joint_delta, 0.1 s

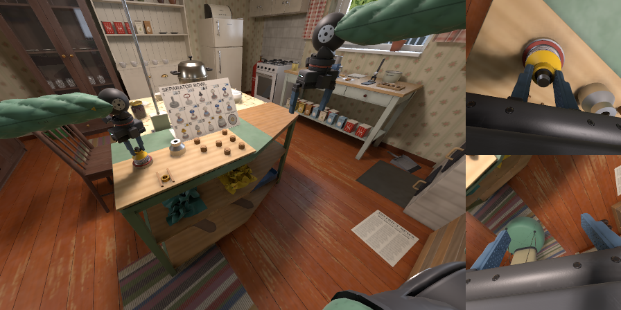R joints -15 126 23 119 123 -78 37, 602 -398 1054, 0 0 -100, 0 -100 0, 110. L joints 102 51 -101 107 -83 86 -80, 755 258 868, 0 -1 -100, 72 -69 0, 32. Torso joints 488. Camera 140 -20 1263, 77 -18 -62, -23 -97 0

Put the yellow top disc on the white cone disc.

L500500500500500500500518
